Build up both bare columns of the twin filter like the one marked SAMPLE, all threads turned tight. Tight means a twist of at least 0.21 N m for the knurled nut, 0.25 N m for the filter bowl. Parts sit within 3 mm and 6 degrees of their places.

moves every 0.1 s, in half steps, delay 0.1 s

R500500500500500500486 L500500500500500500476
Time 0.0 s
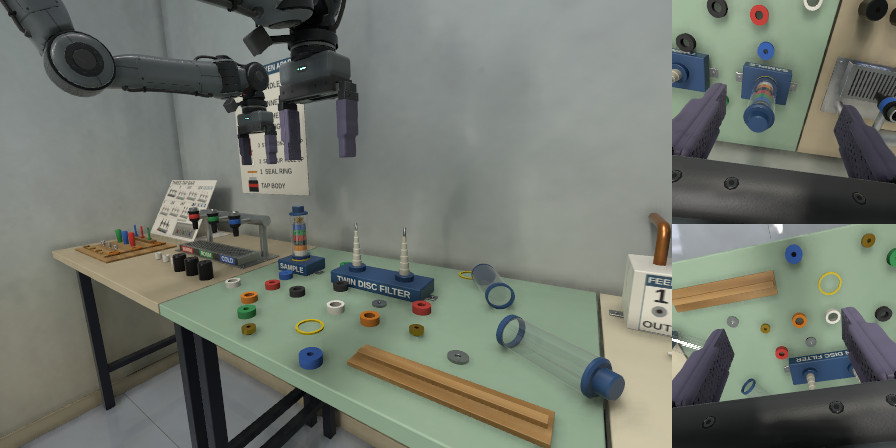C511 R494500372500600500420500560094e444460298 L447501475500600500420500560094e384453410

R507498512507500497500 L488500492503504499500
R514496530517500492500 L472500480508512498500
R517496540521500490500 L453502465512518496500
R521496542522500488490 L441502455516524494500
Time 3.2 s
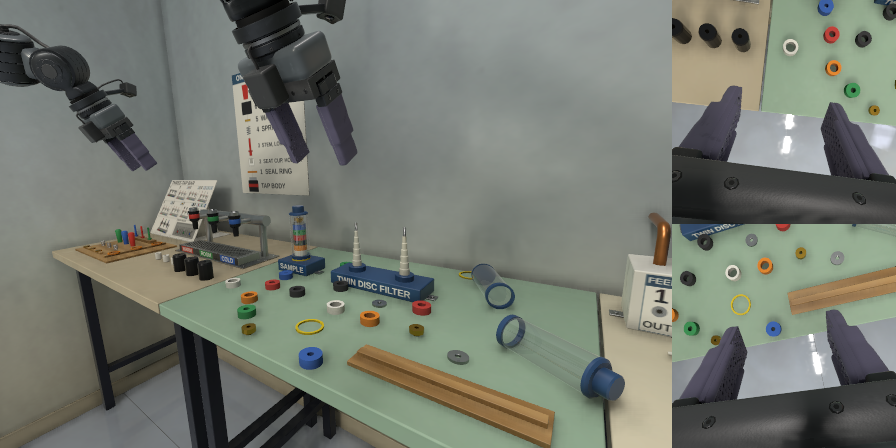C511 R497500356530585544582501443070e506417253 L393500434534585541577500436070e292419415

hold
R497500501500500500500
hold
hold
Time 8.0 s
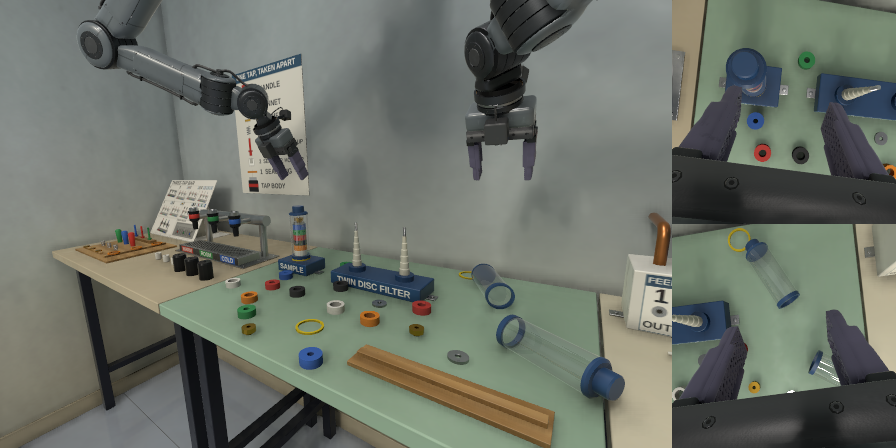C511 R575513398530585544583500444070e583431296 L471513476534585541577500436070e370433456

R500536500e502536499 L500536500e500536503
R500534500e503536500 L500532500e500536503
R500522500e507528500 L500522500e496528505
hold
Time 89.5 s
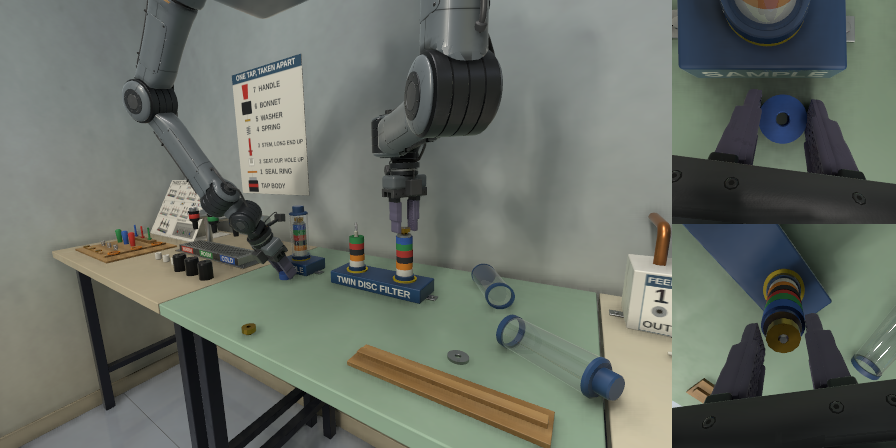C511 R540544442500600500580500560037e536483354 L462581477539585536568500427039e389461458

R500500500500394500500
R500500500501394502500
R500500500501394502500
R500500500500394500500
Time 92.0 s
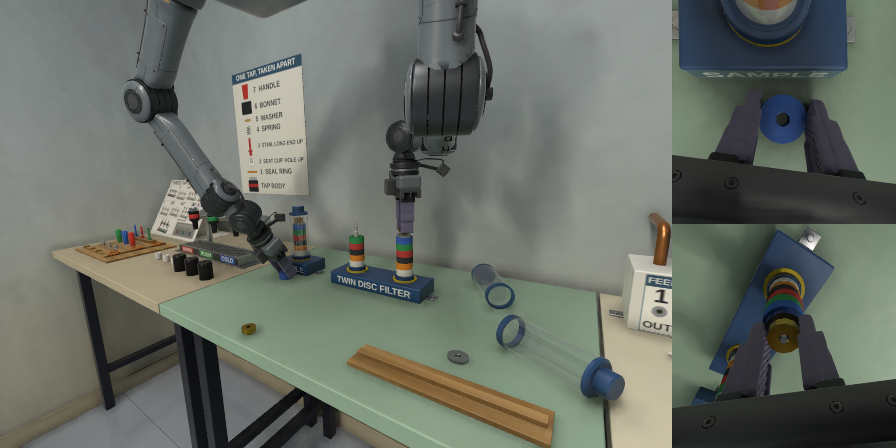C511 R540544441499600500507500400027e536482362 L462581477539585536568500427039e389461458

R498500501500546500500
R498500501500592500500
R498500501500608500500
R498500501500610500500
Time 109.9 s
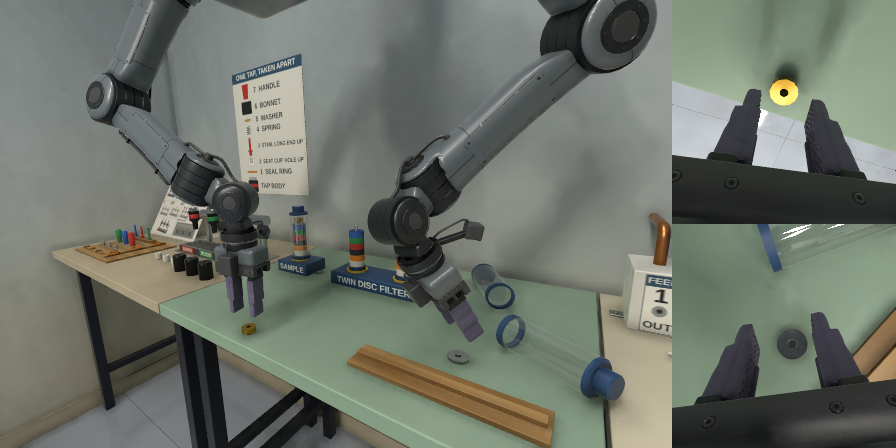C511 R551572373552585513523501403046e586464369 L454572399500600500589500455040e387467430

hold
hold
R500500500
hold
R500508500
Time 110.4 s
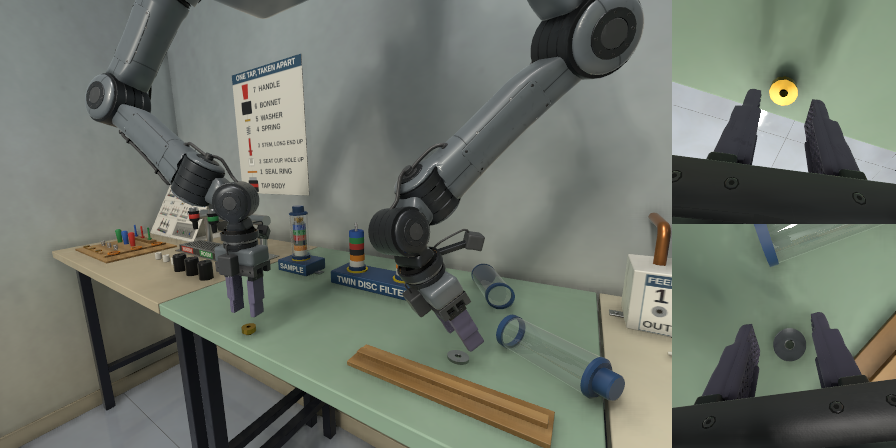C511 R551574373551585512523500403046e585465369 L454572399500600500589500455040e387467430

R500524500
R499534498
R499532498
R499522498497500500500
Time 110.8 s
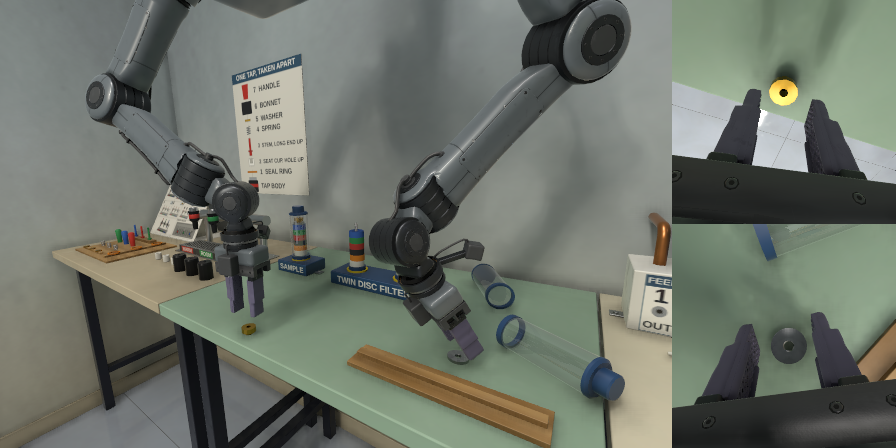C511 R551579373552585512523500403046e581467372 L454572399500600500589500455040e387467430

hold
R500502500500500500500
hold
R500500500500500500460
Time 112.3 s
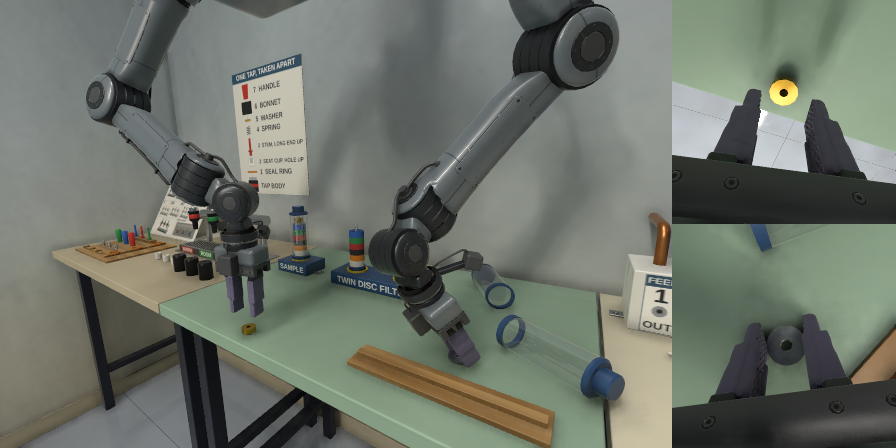C511 R551582372552585512523500403033e580468372 L454572399500600500589500455040e387467430

R498456507 L500526500
R496438521500496500500 L503536500502500499500
R486430541500490500500 L500538500e512510483
R473440568500484500500 L498530501
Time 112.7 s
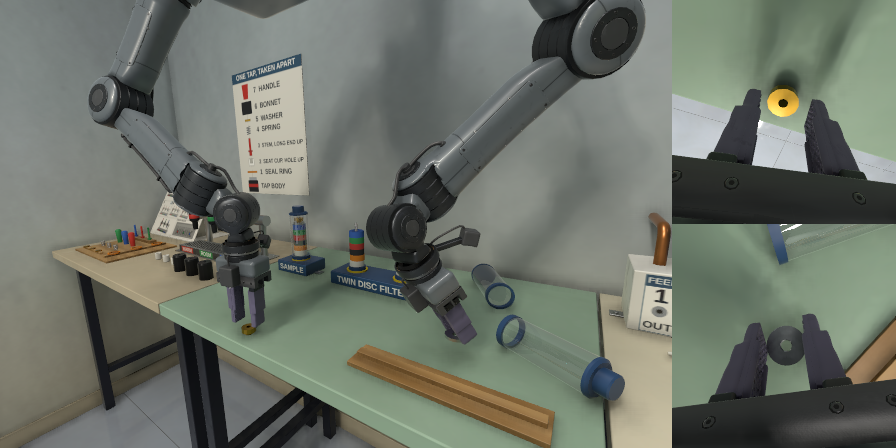C511 R549569377551585513526500403033e587464368 L454579399500600500589500455040e390469427

R464454589502480499500 L499518498500500500460
R461462599502480499500 L498508501
R460464597500480500500 L498504501
R461464594500478500500
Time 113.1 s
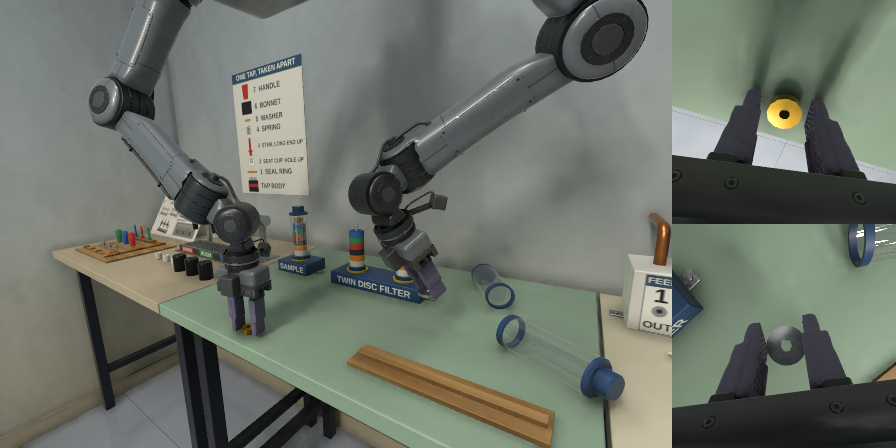C511 R541560398548585521541499409033e584465369 L453582399500600500589500455028e391469426

R461464599502478499500
R461464599502480499500
R462464596500480500500
R462462596500478500500
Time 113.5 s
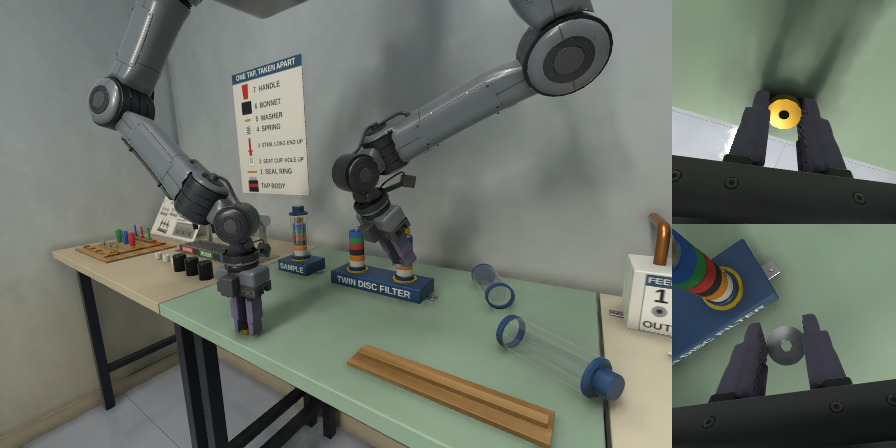C511 R532552420544585529555499416033e578468374 L453582399500600500589500455027e391469426

R462462596500478500500
R462464596500480500500
R461464594501480502500
R460462597503478500500
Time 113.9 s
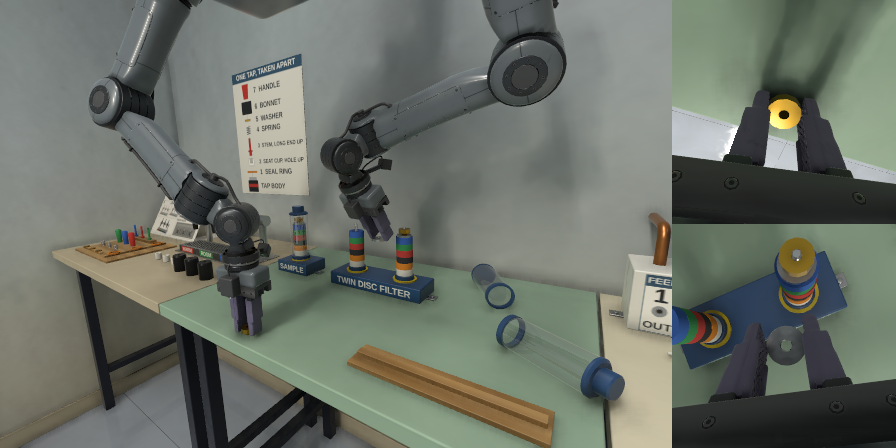C511 R523543441539585535568500426033e571468384 L453582399500600500589500455027e391469426

R462462596502478499500
R463466588500480500500e466478565
R467474577498484501500e472472563
R478494554500490500500e484472549
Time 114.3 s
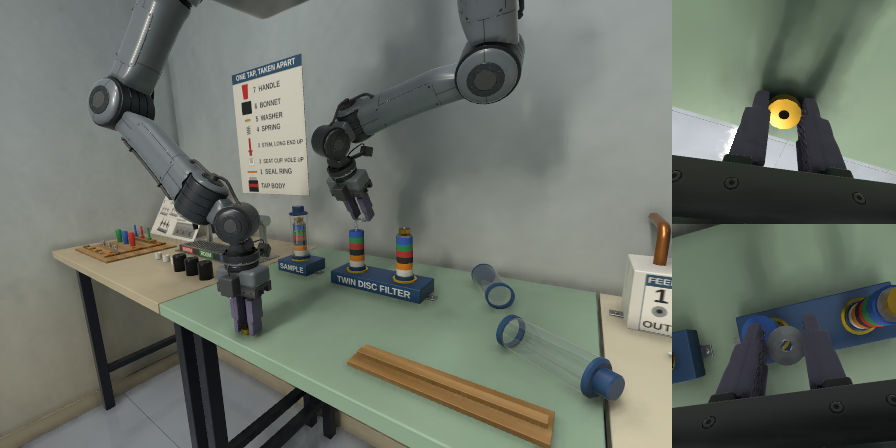C511 R515536461533585541578499438033e564463398 L453582399500600500589500455027e391469426

R488514527500494500500
R497514510
R500504503
hold
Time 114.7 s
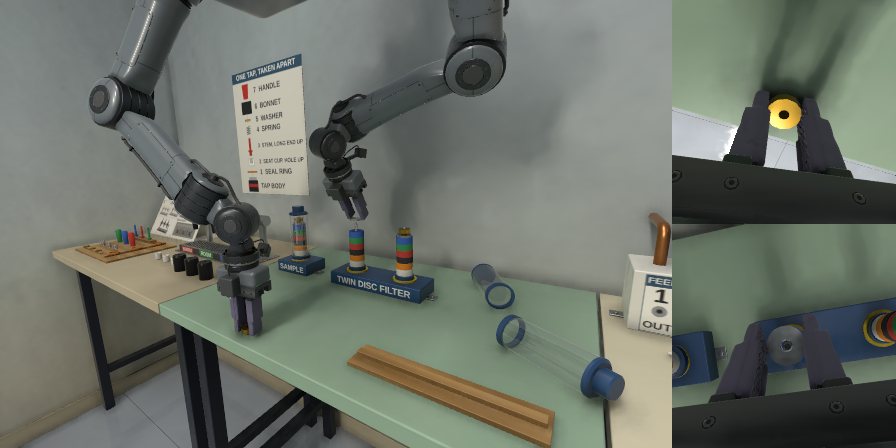C511 R513538465532585542580499440033e563460403 L454582399500600500589500455027e391469426

hold
R499506498
R498512497
R499516498
R500518497
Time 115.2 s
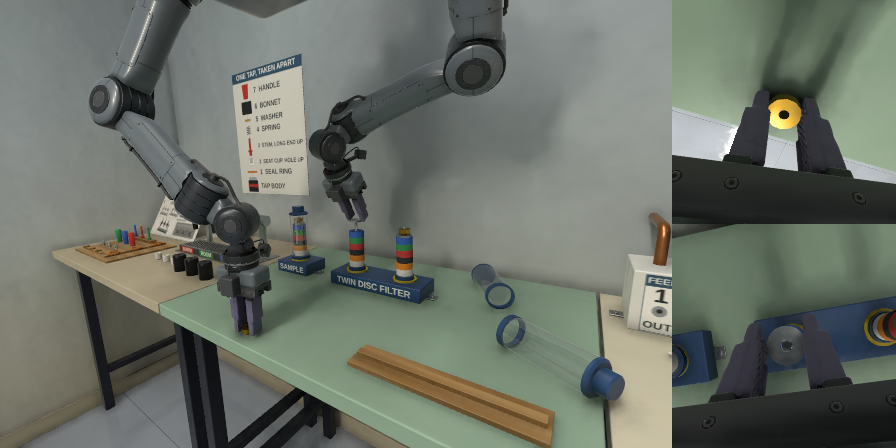C511 R513540465532585542580499440033e562460404 L454582399500600500589500455027e391469426

R502518499
R500518500501498502513
R500516500
R500514500500500500500
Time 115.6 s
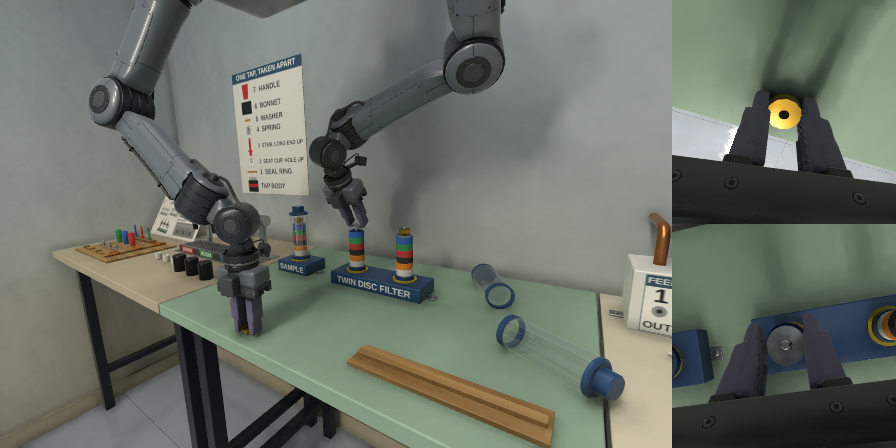C511 R513544465532585543580500440033e562458405 L454582399500600500589500455027e391469426

hold
hold
hold
hold
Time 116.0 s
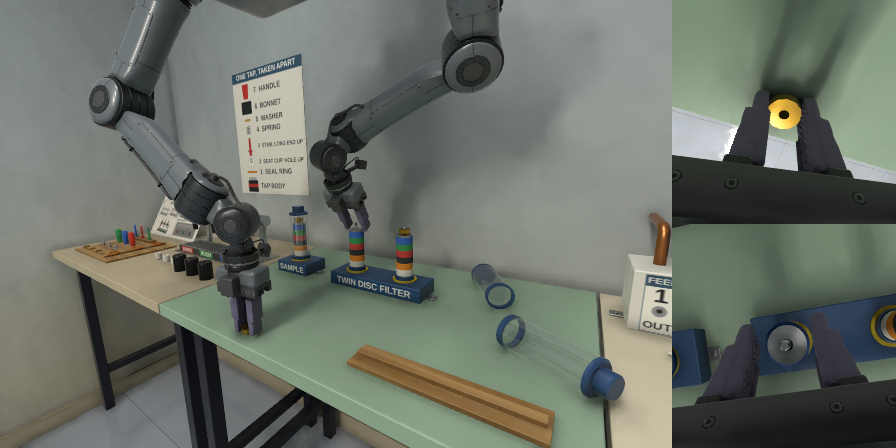C511 R513545464532585542580500440046e562458406 L454582399500600500589500455027e391469426

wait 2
R493484490
R490466477500502503526
R498462457500510507500
R511466442502520513500 L502498499
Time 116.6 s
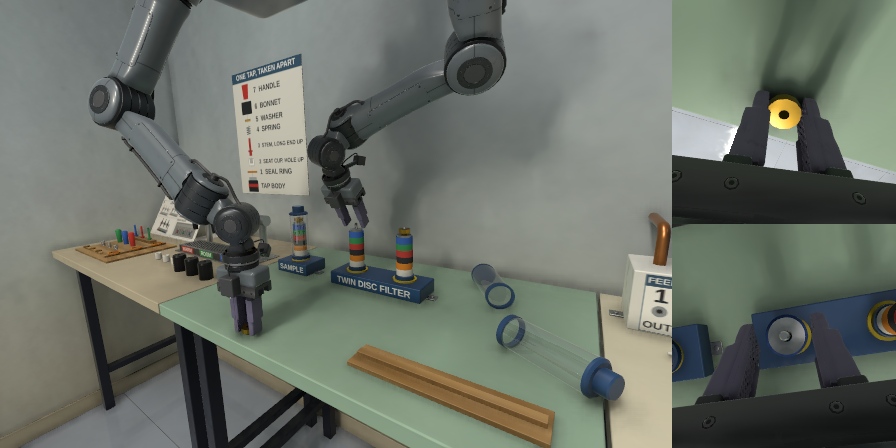C511 R512540461531585542579501439046e564462399 L453582399500600500589500455027e391469426

R525486436503526518500 L504482502
R536504438503528520500 L510462510500496500500
R540514443502530523500 L527454532500490500500
R541518444502530523500 L547454552500484500500
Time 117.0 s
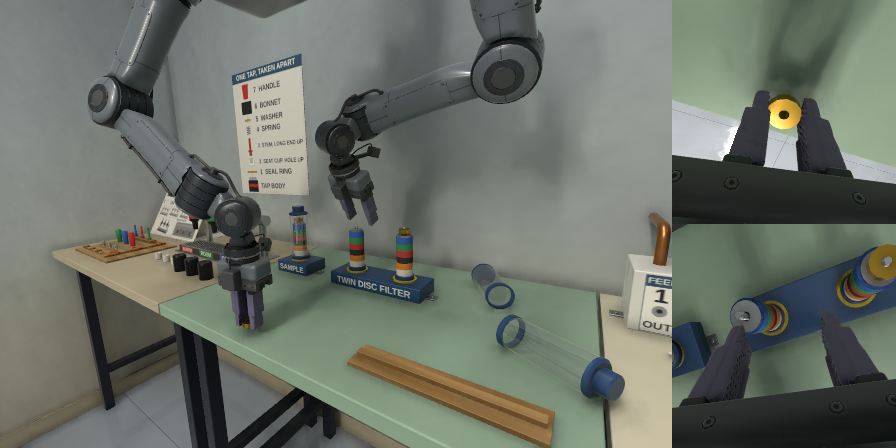C511 R518538447526589538565513425072e575466385 L455576400500600500590500457027e389468428

R543518443503530520500 L561454565500480500500
R541516444503530520500 L563454568500478500500e508506487
R538516444502530523500 L563454568500478500500e514510475
R540516443502530523500 L564454569500478500500
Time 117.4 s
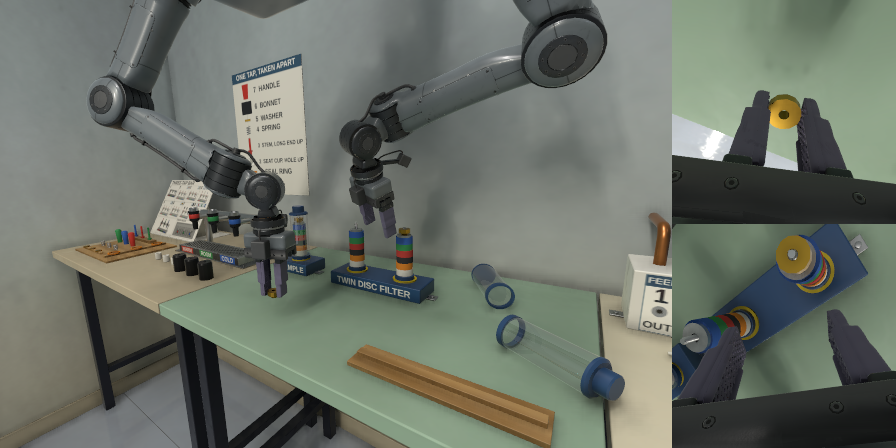C511 R527542435519592535542524412072e588460375 L468566415500600500596500472027e390469426

R540516443504528522500 L564454572500480500500
R540516443504528522500 L563454571500478500500
R541516444502530523500 L564454569500478500500
R541516444502530523500 L564454569501478502500
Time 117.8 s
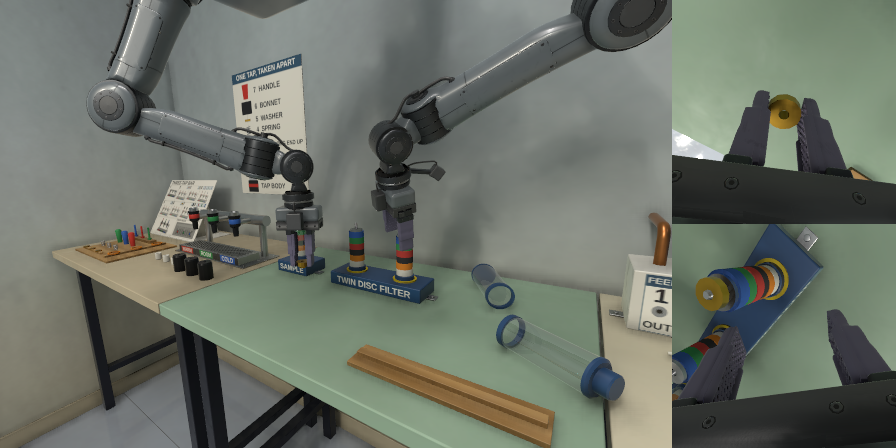C511 R535546422511594533516532406072e600451365 L482556430500600500599500488027e399473418

R539516446503528520500e535464446 L565452571501478502500
R538516444503528520500e528468444 L564452569500478500500
R539516446504528522500 L561454569500478500500
R538516444504528522500 L561454569500480500500
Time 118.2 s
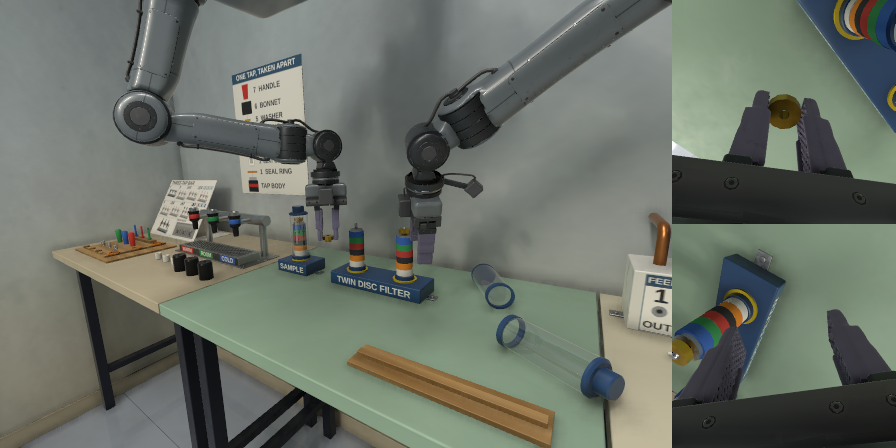C511 R544549409503594534489534407072e607444351 L497545446500600499600500505027e414479417

R539514446504530522500 L559456566503480500500
R539516446502530523500 L553462558503482500500
R539516446502528523500 L540472543500486500500
R539514446504528522500 L526480528500484500500
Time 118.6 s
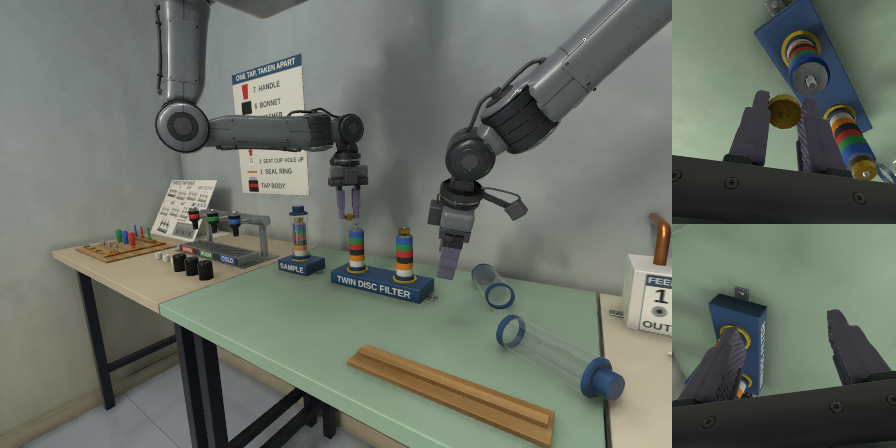C511 R553553397494593537462532413072e609438336 L509536460500600500598500520027e428482423

R538514444504530522500 L512490513500450500500e512502523
R538516444504530522500 L504498505500412500500
R539516446504528522500e499476466 L498500501500396500500
R541514444501528522500 L500500500500394500500
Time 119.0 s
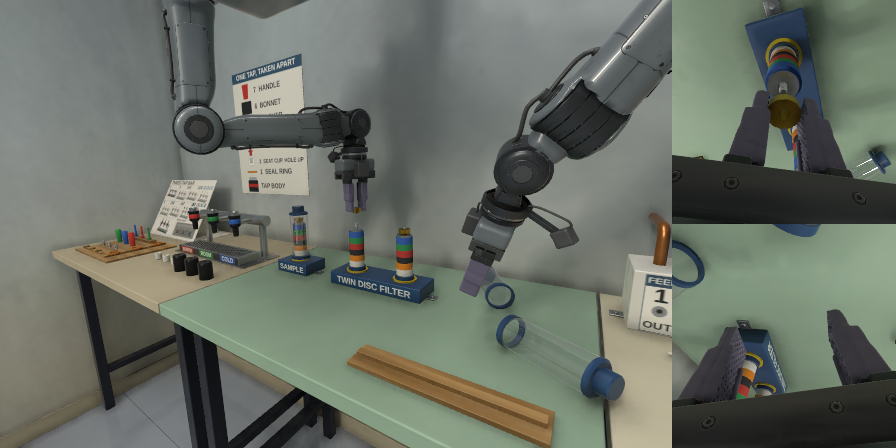C511 R562556385487590541438526426072e608432326 L512534463500600500577500563027e429482427

R542514449501530522500 L500500500500394500500
R541514447504530522500 L500500500501392502500
R541514447504528522500 L500500500501392502500
R541514447503528520500 L500500500500394500500e509500528
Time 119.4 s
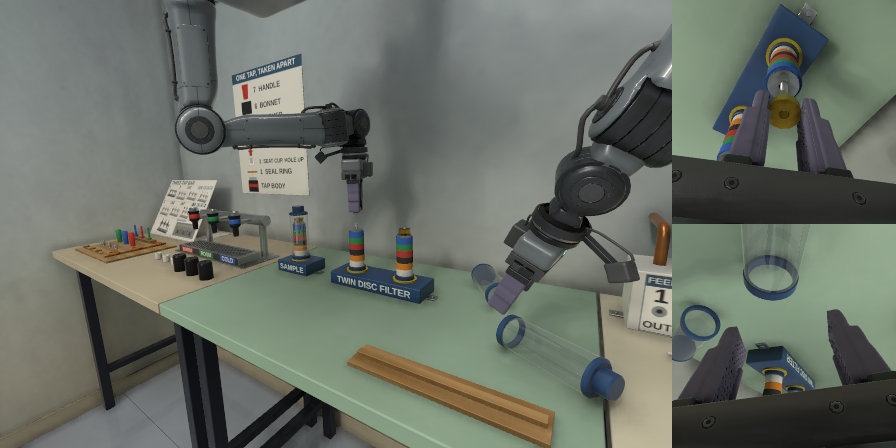C511 R571559373482587547420515442072e607429319 L512534463500600500505500600027e430482433

R537514450503528520500 L500500500499394498500
R532512456502524519500 L500500500500394500500
R526508468502518513500 L500500500498394501500
R519506478502512509500 L501498502500392500500
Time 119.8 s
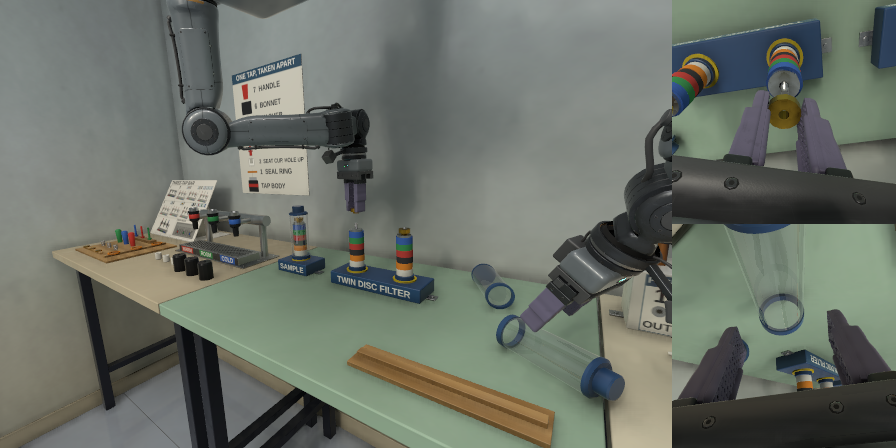C511 R579562362479583552409502460072e605430316 L512534462500600500429500571027e432482438

R508504487501506504500 L499498498500394500500
L498500501500402500500
L500500500500440500500
L502500499
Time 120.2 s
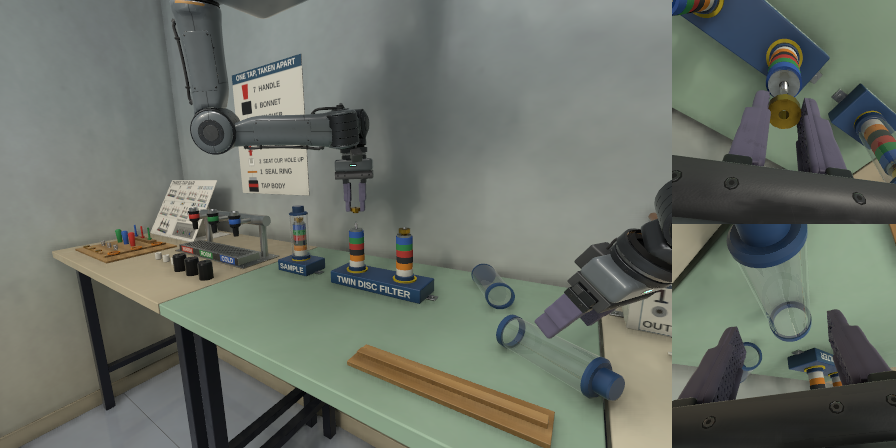C511 R581562360479582554407500463072e605430316 L512534463500600500400500503027e434481443

L500500500500498500500
hold
R500502500 L500500500
R500518500 L502508499
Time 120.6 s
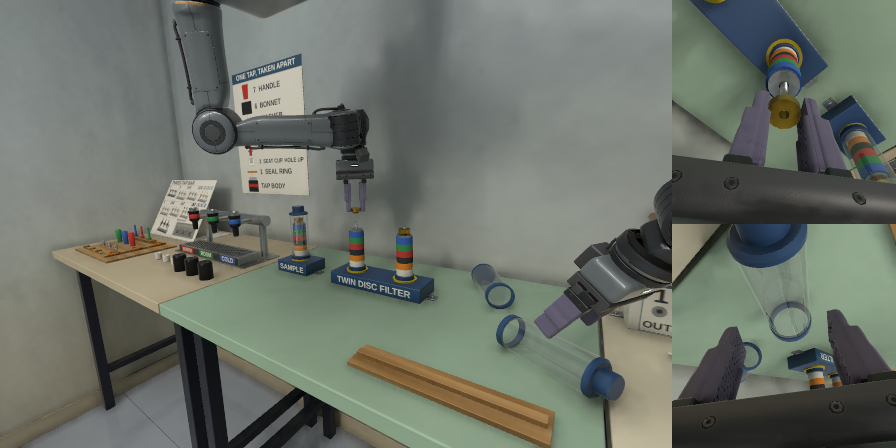C511 R581563360479582554407500463072e605430316 L512534463500600500400500499027e434481443

R499534498 L500516500
R498544497500498500500 L500526500
R499548498e488544527 L500532500
R500546500 L499526498
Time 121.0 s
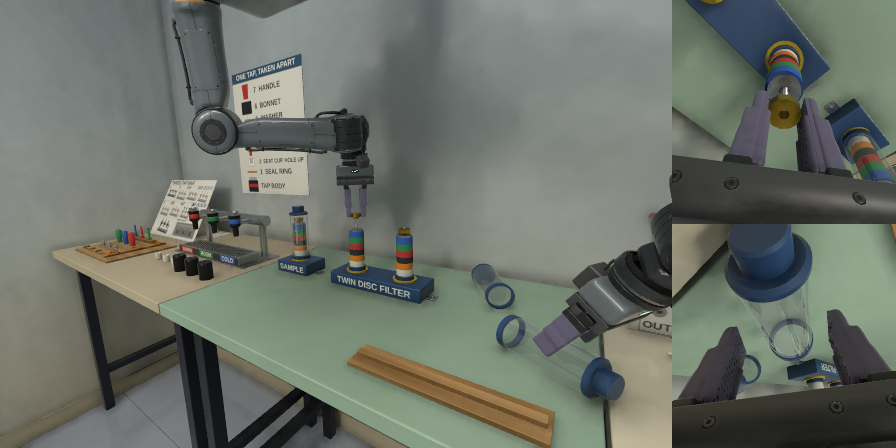C511 R581572359478582553407500462072e602439320 L512539462500600500400500500027e436482435

R501540502500500500460 L498518501
R500534500500500500460 L498516501
R500526497500500500460 L500514497
R499514498
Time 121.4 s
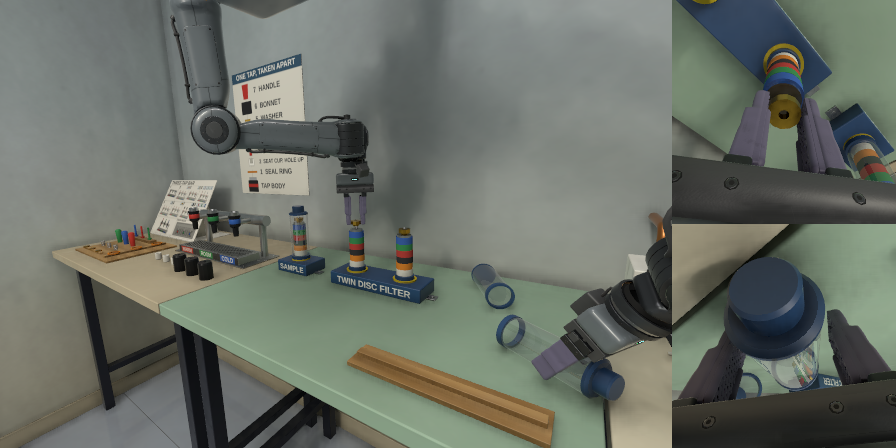C511 R581580359478582553407500462069e599446323 L512543462500600500400500500027e438483430

R501504502499500498460 L500502500
R501500502499500498490
R501500502500500500490
R500500500500500500490
hold
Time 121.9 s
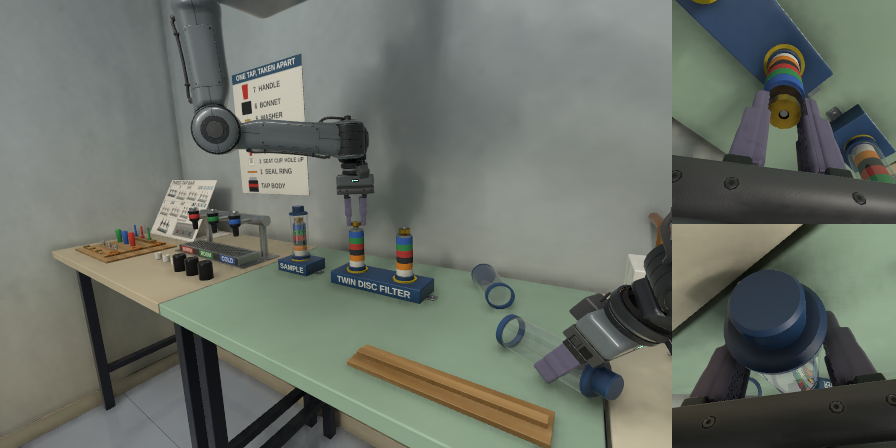C511 R581580360478582553407500462060e599447323 L512543462500600500400500500027e438483430

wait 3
L500500500500546500500
L500500500500592500500
L500500500500606500500
L500500500500608500500
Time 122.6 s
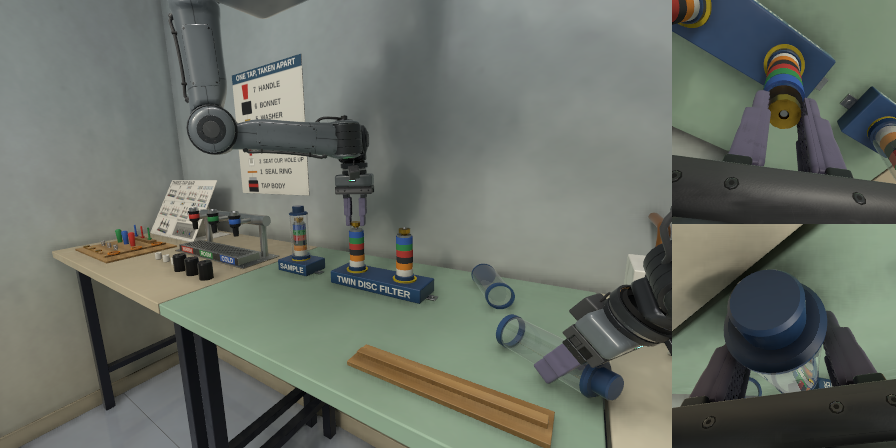C511 R581580360479582553407500462060e599447323 L512543462500600500410500543027e435483427

L500500500500608500500
L500500500500608500500
L500500500500608500500
L502500499500606500500
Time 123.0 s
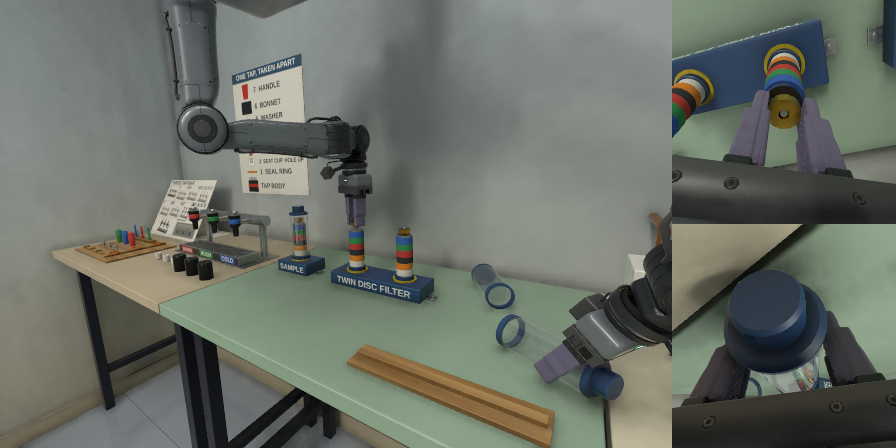C511 R581580360479582553407500462060e599447323 L512543462500600500472500596027e431483425

L502500499500606500500
L502500499500608500500
L502500499500606500500
L502500499500606500500
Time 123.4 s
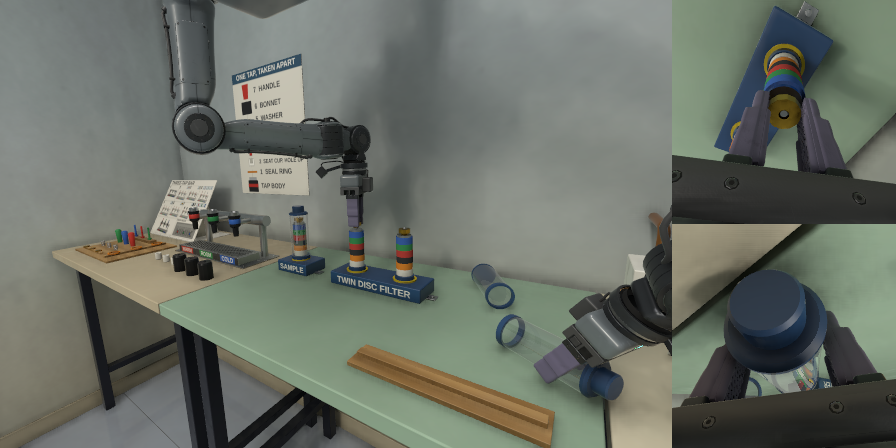C511 R581580360479582553407500462060e599447323 L512544463500600500553500585027e430482423

L502500499500608500500
L502500499500608500500
L502500499500606500500
L502500499500606500500
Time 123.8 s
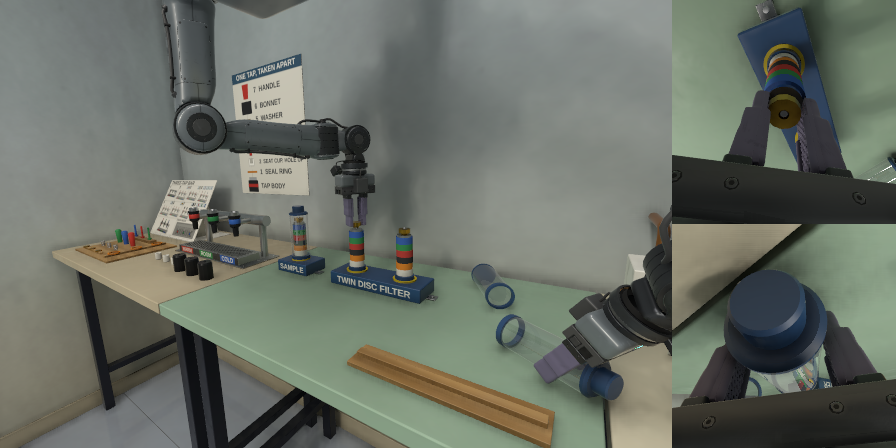C511 R581580360478582553407500462060e599447323 L512544463500600500598500518027e432483422

L502500499500608500500
L502500499500608500500
L500500500500606500500e507500502
L500500500500606500500
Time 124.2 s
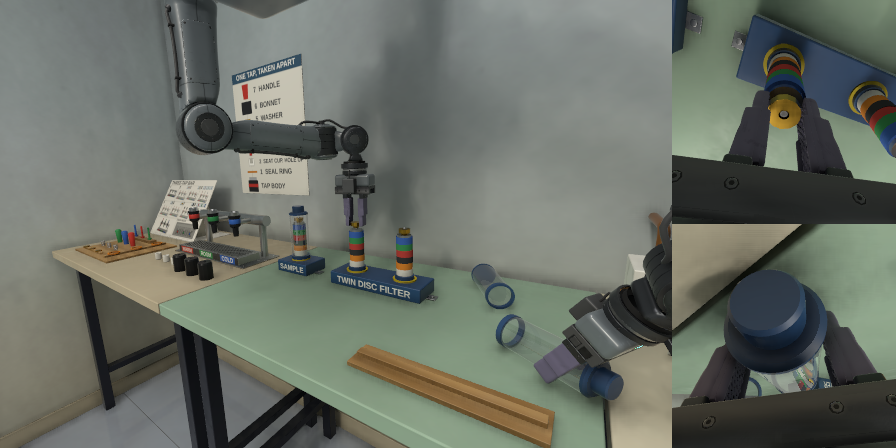C511 R581580360478582553407500462060e599447323 L512544463500600500579500439027e434483423

L500500500500608500500
L502500499500604500510
L500500500500580500500e528500511
L500500500500552500500
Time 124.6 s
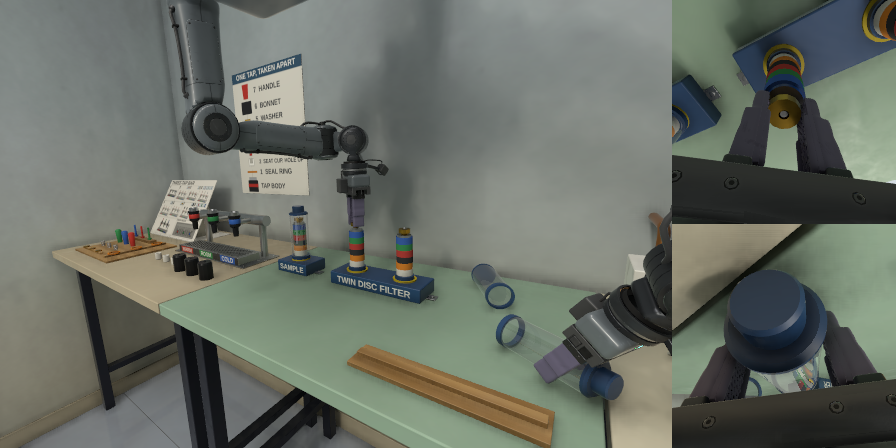C511 R581580360478582553407500462060e599447323 L512544463500600500512500401027e439483424

L500500500500524500500
L499500498500506500500
L500500500
hold
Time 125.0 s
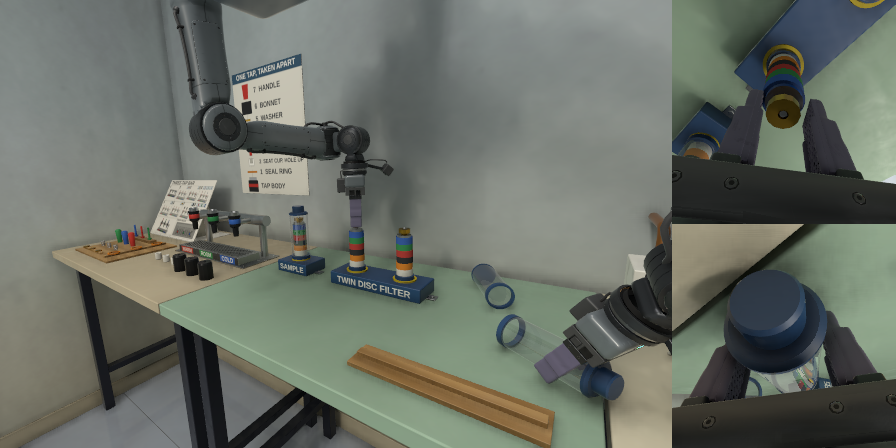C511 R581580360479582553407500462060e599447323 L512544462500600500495500400037e440483425

hold
hold
L500500500500454500500
L500500500500408500500
L499500498500392500500
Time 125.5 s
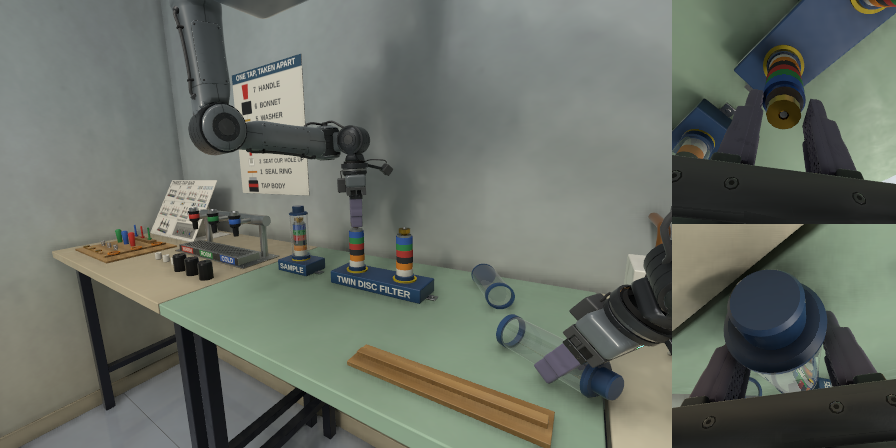C511 R581580360479582553407500462060e599447323 L512544462500600500520500402037e438483424

L500500500500392500500
L500500500500392500500
L500500500502394499500
L500500500502394499500
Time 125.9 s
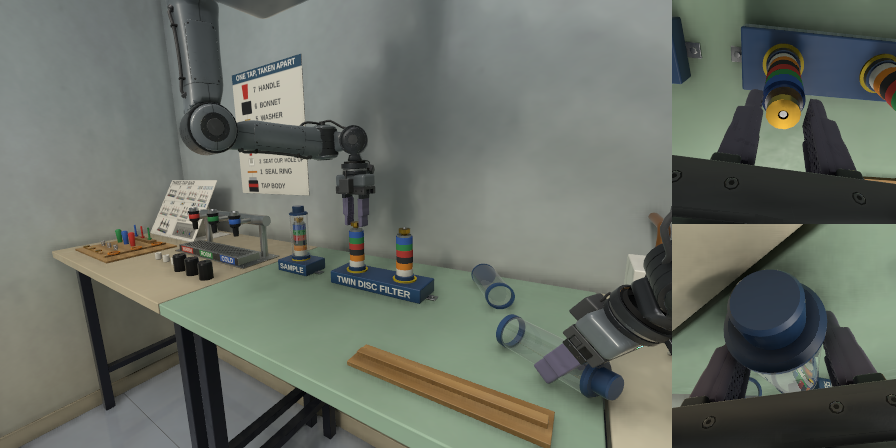C511 R581580360479582553407500462060e599447323 L512544462500600500587500450037e434483423

L498500501500394500500
L500500500500394500500
L499500498500394500500
L499500498500392500500
